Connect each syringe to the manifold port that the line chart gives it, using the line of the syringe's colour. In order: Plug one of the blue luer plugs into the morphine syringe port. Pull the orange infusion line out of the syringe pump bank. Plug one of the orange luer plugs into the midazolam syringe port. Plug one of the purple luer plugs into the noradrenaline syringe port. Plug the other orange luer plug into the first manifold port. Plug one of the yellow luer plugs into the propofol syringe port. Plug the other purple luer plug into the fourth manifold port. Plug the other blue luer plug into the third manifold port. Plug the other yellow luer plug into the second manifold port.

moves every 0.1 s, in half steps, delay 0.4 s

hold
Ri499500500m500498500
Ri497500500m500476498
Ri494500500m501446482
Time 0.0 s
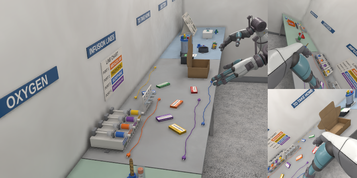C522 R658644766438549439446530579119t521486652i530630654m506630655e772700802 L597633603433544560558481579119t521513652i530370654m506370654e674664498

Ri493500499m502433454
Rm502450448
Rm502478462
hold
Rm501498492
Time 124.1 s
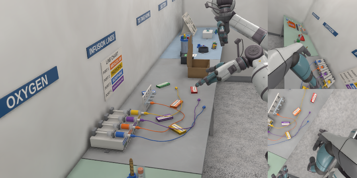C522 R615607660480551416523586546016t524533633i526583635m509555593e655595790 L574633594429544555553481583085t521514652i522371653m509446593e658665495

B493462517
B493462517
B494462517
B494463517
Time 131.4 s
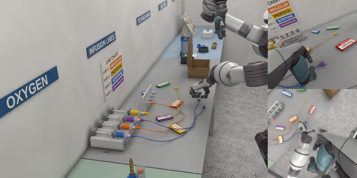C522 R626606699497551414513586550016t524533633i526583635m509555593e639595835 L594719717504598520597501475006t524460633i526423635m509446593e638632590

L501514514
L499528523500504498500
L498540527500504498500
L498534519502504500500
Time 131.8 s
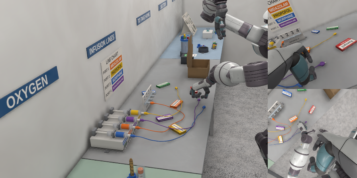C522 R626607699497551414513586550016t524533633i526583635m509555593e639595835 L595719717505598520597500475006t524461633i526423635m509446593e638632590

L500522508
L500512500
L501510498
L500508500
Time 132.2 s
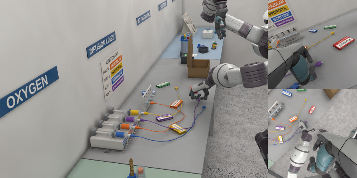C522 R626607699497551414513586550016t524533633i526583635m509555593e639595835 L595725721506598520596499473006t524460633i526423635m509446593e635636594

L500506500
Le499494502
hold
hold
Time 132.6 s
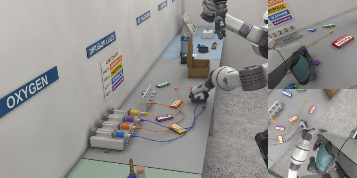C522 R626607699497551414513586550016t524533633i526583635m509555593e639595835 L595728722506598521596500471006t524460633i526423635m509446593e635639595

L500502500
hold
Lt500500501
Lt500497500i500503500
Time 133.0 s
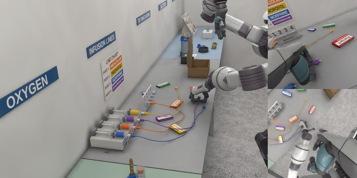C522 R626607699497551414513586550016t524533633i526583635m509555593e639595835 L595729722506598521596500471005t524460633i526423635m509446593e634639595

Lt500496500i500505500
hold
Lt500497500i501505500
L500502500i501505500
Lt500498500i501505500
Lt499497500i500505500
